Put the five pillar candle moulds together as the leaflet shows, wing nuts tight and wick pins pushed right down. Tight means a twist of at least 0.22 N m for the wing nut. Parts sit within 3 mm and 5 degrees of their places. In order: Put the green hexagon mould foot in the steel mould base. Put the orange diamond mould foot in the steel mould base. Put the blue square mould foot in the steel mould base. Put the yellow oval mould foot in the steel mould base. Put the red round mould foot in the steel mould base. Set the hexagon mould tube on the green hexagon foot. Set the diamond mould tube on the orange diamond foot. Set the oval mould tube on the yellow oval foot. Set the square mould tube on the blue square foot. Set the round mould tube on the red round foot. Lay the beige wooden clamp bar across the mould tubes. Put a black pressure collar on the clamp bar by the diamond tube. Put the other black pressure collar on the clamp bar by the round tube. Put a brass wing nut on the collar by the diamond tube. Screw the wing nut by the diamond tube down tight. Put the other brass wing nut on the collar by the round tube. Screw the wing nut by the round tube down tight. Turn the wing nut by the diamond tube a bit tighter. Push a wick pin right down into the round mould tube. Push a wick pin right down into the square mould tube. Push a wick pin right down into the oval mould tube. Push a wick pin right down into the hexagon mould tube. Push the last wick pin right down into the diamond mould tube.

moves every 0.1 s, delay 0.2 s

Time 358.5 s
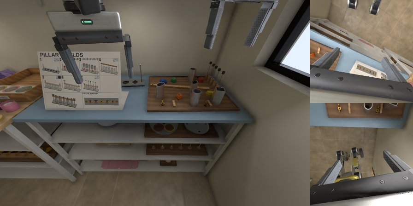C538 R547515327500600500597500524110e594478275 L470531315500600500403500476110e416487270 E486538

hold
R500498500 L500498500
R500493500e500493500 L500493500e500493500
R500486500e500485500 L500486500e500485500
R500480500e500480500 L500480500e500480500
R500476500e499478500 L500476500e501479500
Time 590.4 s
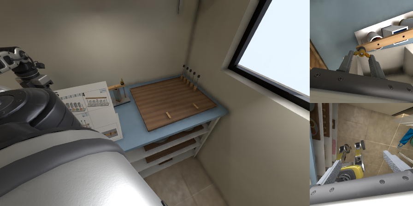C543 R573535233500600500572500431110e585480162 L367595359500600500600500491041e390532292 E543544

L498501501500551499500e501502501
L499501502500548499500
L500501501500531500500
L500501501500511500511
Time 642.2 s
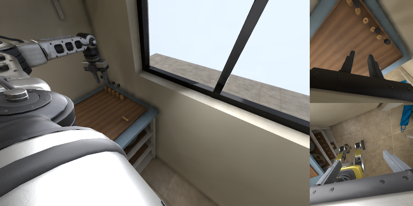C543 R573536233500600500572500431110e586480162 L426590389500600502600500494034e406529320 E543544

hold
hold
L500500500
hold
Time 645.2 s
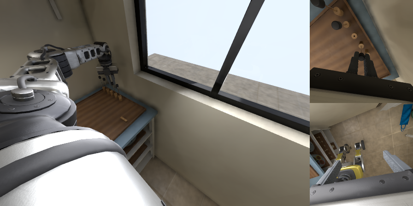C543 R573536233500600500572500431110e586480162 L433602405499600501599501512014e422537334 E543544

hold
L500489500
L500478500
L499469499
L497466498
L488468491
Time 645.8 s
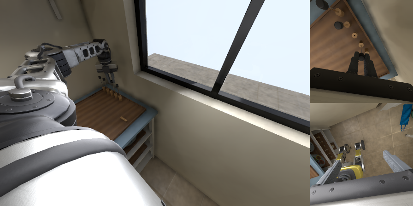C543 R573536233500600500572500431110e586480162 L433596405499600501599500512014e421535333 E543544

L479473484
L471474479
L468473476
L467473475
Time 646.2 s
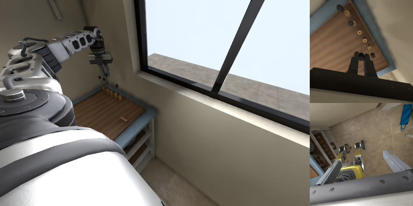C543 R573536233500600500572500431110e586480162 L426583400499600501599501512014e413531327 E543544

L468473476
L471475478
L475479481e487499484
L481485486
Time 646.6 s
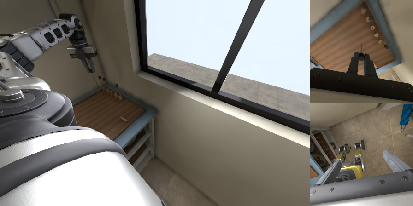C543 R573536233500600500572500431110e586480162 L412571390499600501599500512014e403527317 E543544

L488490491
L494495495
hold
hold
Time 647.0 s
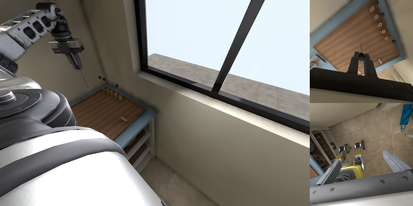C543 R573536233500600500572500431110e586480162 L404565384500600501599500512014e401527314 E543544

hold
B499500503
B495500512
B490500525
L498500499 B485499538
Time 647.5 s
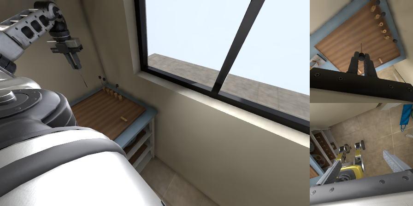C543 R573536233500600500572500431110e586480162 L404564384499600500599501512014e400527313 E543544

B481499549
R500500500 L498500499 B477499559
B474499566
B472498571
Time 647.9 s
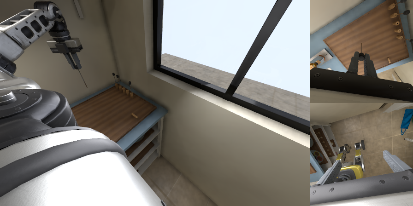C543 R573536233500600500572500431110e586480163 L404565384499600501599501512014e397527310 E543544

R499500500 B472498574
R500500500 B472498575
B472498572
B474498567
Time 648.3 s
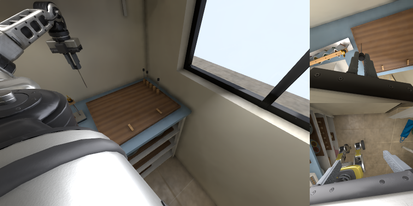C543 R573536233500600500572500431110e586480164 L404565384500600501599500512014e397527310 E543544

B477498561
B480499552
B484500541
L501500501 B489500529
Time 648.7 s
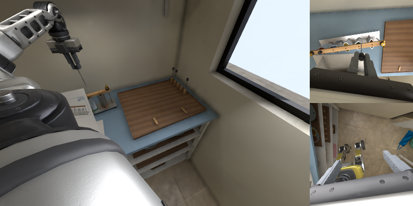C543 R573536233500600500572500431110e586480163 L404565384500600501599500512014e398527311 E543544

R501500500 B494500516
R502501499 L503500501
hold
R500500500
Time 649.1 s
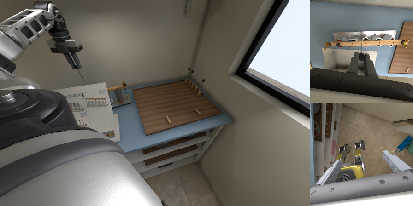C543 R573536233500600500572500431110e586480162 L404565384500600501599500512014e401527314 E543544

hold
hold
hold
hold
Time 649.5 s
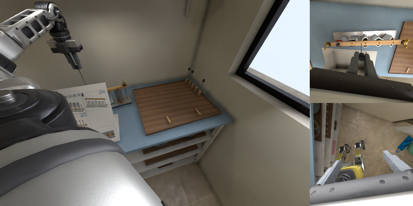C543 R573536233500600500572500431110e586480162 L404565384499600501599501512014e401527314 E543544

L490499493
L481499485
L477502482501500500500
L480506484
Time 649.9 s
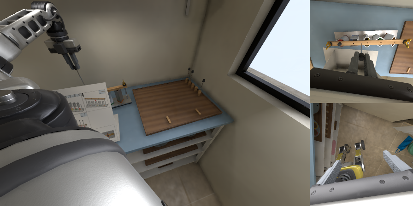C543 R573536233500600500572500431110e586480162 L400564381499600501599501512014e399526310 E543544

L487511491501500499500
L495514497
L499510500
hold
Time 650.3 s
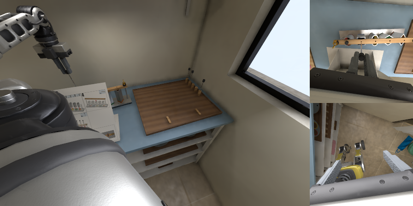C543 R573536233500600500572500431110e586480162 L394569377500600502599500512014e395526304 E543544

hold
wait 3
L501500500
hold
hold
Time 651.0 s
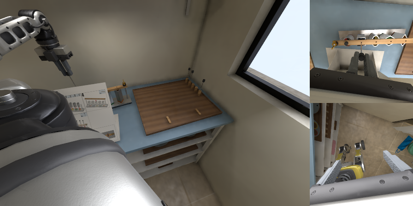C543 R573536233500600500572500431110e586480162 L394570377500600502599500512014e395526304 E543544

hold
L500504501
L500507501
L500507500
L499506500
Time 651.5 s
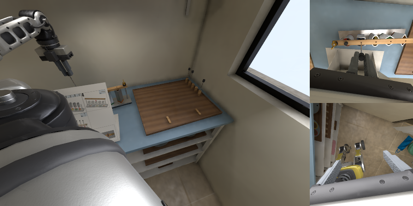C543 R573536233500600500572500431110e586480162 L394571377500600502599499512014e395526304 E543544

L499506500
L500506500
hold
L500501500
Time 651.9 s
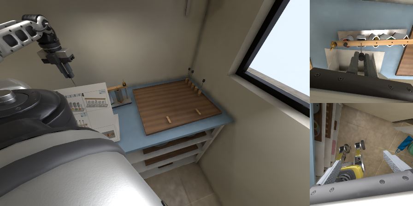C543 R573536233500600500572500431110e586480162 L394574377500600502599500512014e395526304 E543544

hold
hold
L500511500
L500523500e499505499
L500531500e499506498
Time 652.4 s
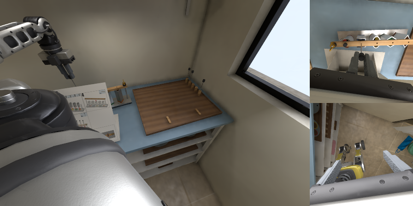C543 R573536233500600500572500431110e586480162 L394575377500600502599500512014e395526304 E543544

L500534500e500504501
L500535500e500505502
L500533500
L500526501
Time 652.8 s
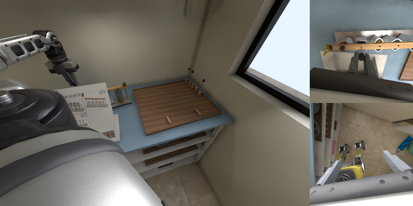C543 R573536233500600500572500431110e586479162 L394588377500600502599500512014e395528304 E543544

L500520500
L500515500
L500513500
L500507500
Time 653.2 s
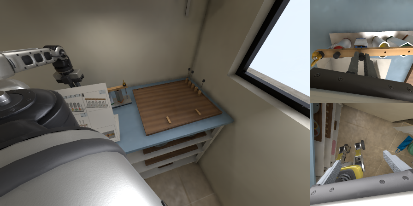C543 R573537233500600500572500431110e586480162 L394600377500600502599500512014e396530306 E543544

L500502500
hold
hold
L500501500
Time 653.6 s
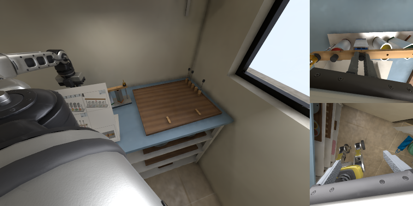C543 R573537233500600500572500431110e586480162 L394602377500600502599500512014e396530306 E543544

hold
hold
hold
L500500500
hold
hold
hold
L500500500500500500510
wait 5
L500498500
L500490500
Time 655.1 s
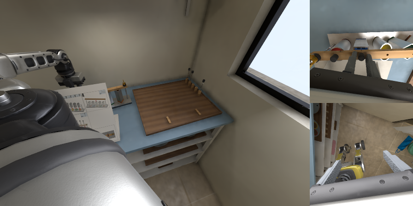C543 R573537233500600500572500431110e586480162 L394602377500600502599500512024e396530306 E543544

L501482499500498500510
L503482495500493500500
L505487492500487500500
L506492491500483500500
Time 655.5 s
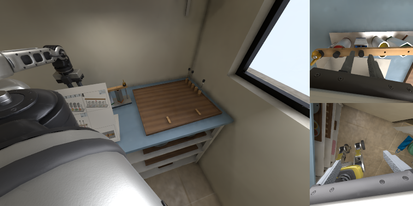C543 R573537233500600500572500431110e586480162 L395596376500600502599500517034e395529304 E543544

L506494491500482500500
L506495491499481500500
L506495491499481500500e497500492
L506496491500481500500e496502490
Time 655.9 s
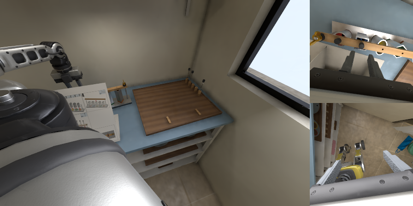C543 R573537233500600500572500431110e586480162 L397593372499600502590500543034e393527300 E543544

L506495491500482500500
L506495490500486500500
L506496491500490500500
L504497494
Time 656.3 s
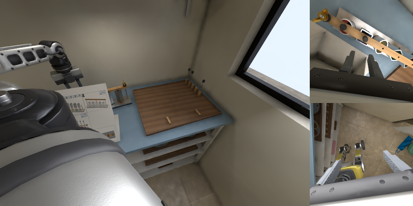C543 R573537233500600500572500431110e586480162 L400591368498600502576500565034e391527296 E543544

L501499498
hold
hold
B501500499
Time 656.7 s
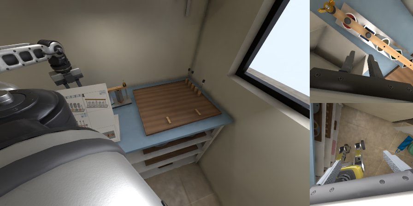C543 R573537233500600500572500431110e586480162 L401591366499600502574500568034e391527295 E543544

B507500492
B518500481
L502500502 B530499468
B541498456
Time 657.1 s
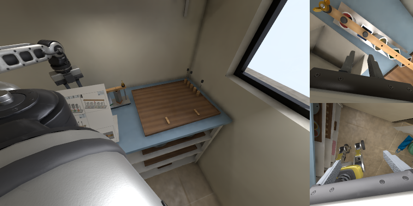C543 R573537233500600500572500431110e586480162 L401591367499600502574499568034e392527295 E543544

R502501500 B550498446
L502500501 B557497438
B562496433
B564496431
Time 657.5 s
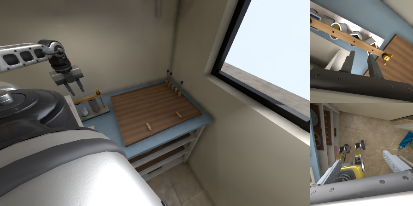C543 R573537232500600500572500431110e586480161 L402591367499600502574500568034e391527295 E543544

B564496431
B561496433
B557496437
B550497445
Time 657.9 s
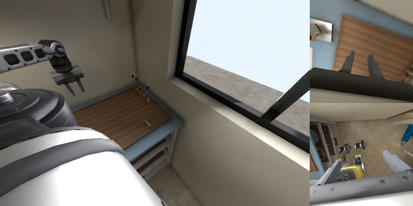C544 R573537232500600500572500431110e586480161 L402591367499600502574500568034e391527295 E543544

B542498454
B532499465
L498500498 B520500477
B508500491
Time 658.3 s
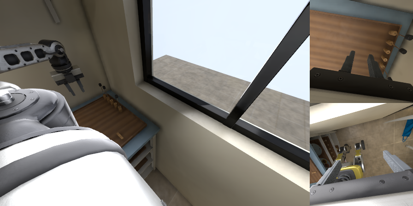C544 R573537232500600500572500431110e586480161 L401591367498600501574500568034e391527295 E543544

R498499499 L497499498
hold
L500500500
hold
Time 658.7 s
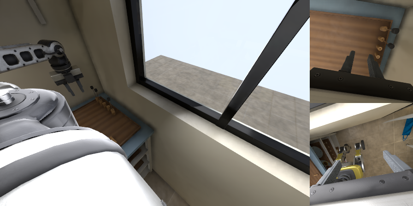C543 R573537233500600500572500431110e586480162 L401591367499600502574500568034e391527295 E543544

hold
hold
Re498505500 L501498511500497500500e503507510
L502496522500493500500
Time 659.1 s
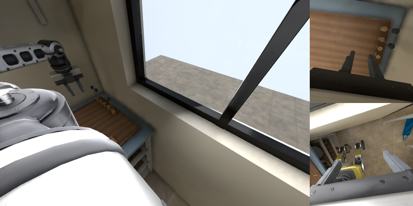C543 R573537233500600500572500431110e586480162 L401591367499600502574500568034e391527295 E543544

L502496527499488500500
L501495527499483500500
L501496526500481500500
L502496525500481500500
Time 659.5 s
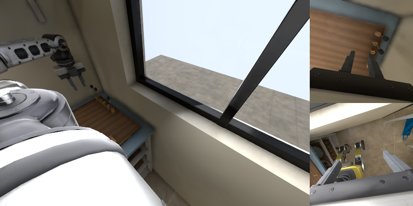C543 R573535233500600500572500431110e585480161 L402587377499600501561500579034e395527305 E543544

L502496525500482499500
L502496526500482499500
L501497526500483500500
L501500524500485500500
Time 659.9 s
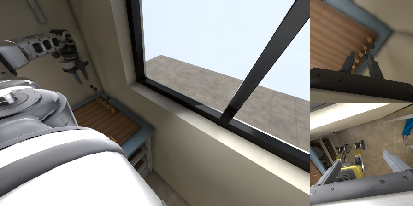C543 R573535233500600500572500431110e585480161 L403585388500600500536500593034e402529316 E543544

L501507516500490500500
L500512507
L499509501501499501500
L500503500
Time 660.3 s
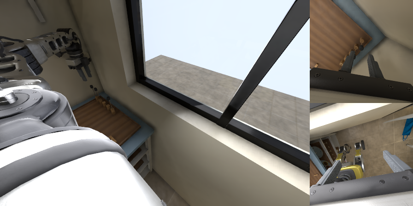C543 R573536233500600500572500431110e585480161 L403588395500600499521501598034e409531324 E543544

L500500500500500500500
hold
hold
hold
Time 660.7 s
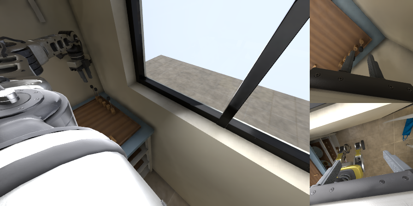C543 R573535233500600500572500431110e585480161 L403589395500600500521500598034e409531324 E543544

hold
hold
L500500499
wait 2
L499500500
hold
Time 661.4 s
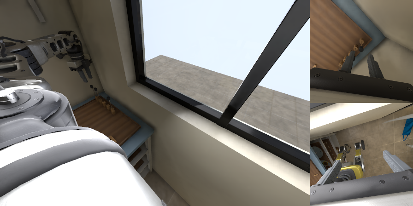C543 R573535233500600500572500431110e585480162 L403589395500600500521500598034e409531323 E543544

L500505500
L500514501
L500521501
L500524501
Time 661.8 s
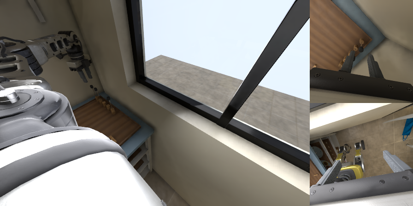C543 R573535233500600500572500431110e585480162 L403590395500600500521500598034e409531324 E543544

L500522500
L500516500501499500500
L500509500
L500504500500500500500
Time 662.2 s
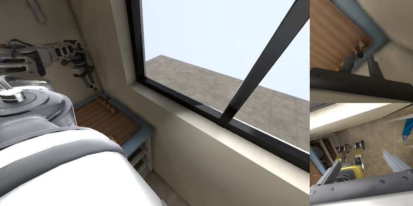C543 R573535233500600500572500431110e585480161 L403600396500600500521500598034e410532325 E543544

hold
hold
hold
L500500500500500500472
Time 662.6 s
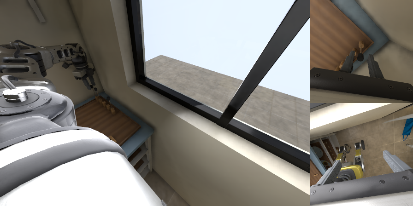C543 R573535233500600500572500431110e585480161 L403602396500600500520500598034e411532325 E543544

hold
hold
hold
hold
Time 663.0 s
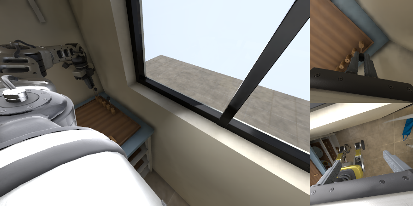C543 R573535233500600500572500431110e585480162 L403602396500600500520500598014e411532325 E543544

hold
L500491500
L500480500
L500469499
L501462497500501500500
L504461490500506500500
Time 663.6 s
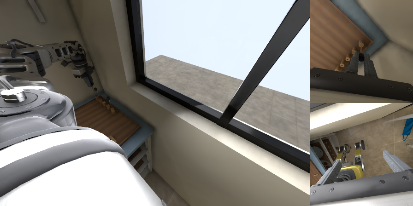C543 R573535233500600500572500431110e585480161 L403596396500600500521500598014e409531324 E543544

L507464482500512500500
L509465478499515499500e483499481
L509466478499515499500
L508470480499514500500
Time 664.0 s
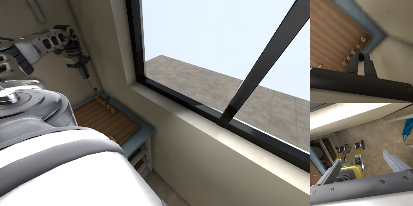C543 R573535233500600500572500431110e585480162 L405579390500600501532499595014e403529317 E543544

L507474482499512500500
L506480487500507500500
L504487491500503500500
L501494495
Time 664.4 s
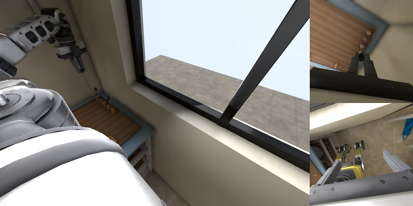C543 R573535233500600500572500431110e585480162 L408566382500600500550500587014e399528312 E543544

L500498499
hold
hold
B499500501
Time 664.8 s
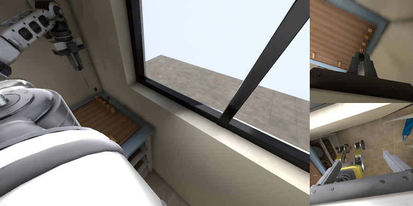C543 R573535233500600500572500431110e585480162 L409564380500600500551500586014e399528311 E543544

B498500506
B496500516
B492500528
L499500499 B489500539
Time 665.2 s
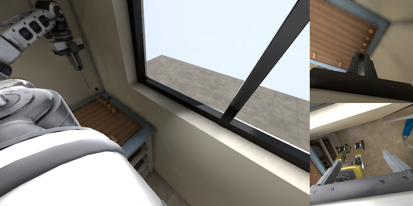C543 R573536233500600500572500431110e585480161 L409564380500600500551500586014e399528311 E543544

R499500500 L498500499 B486499549
B484499558
L499500499 B482499565
B481499571
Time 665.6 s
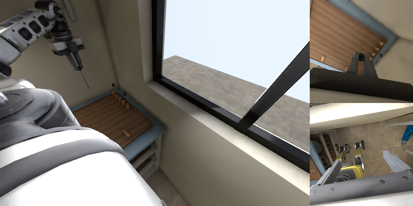C543 R573536233500600500572500431110e585480162 L409564380500600500551500586014e399528311 E543544

B480498575
R500500500 B479498577
B479499577
B479499575
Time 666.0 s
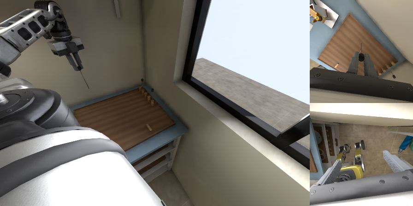C543 R573536233500600500572500431110e585480162 L408564380500600500551500586014e399528311 E543544

B480499572
B482499567
B484499560
B486499551
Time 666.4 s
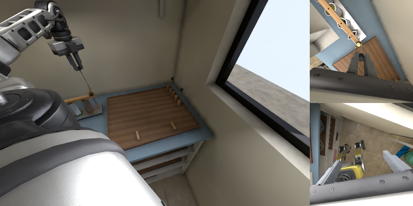C543 R573536233500600500572500431110e586480162 L408564380500600500551500586015e399528311 E543544

L501500501 B488499542
B491500531
B495500520
R500500500 L502500501 B498500509
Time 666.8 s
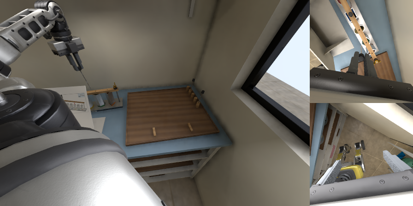C543 R573536233500600500572500431110e586480162 L409564380500600500551500586014e399528311 E543544

R501500499
hold
hold
hold
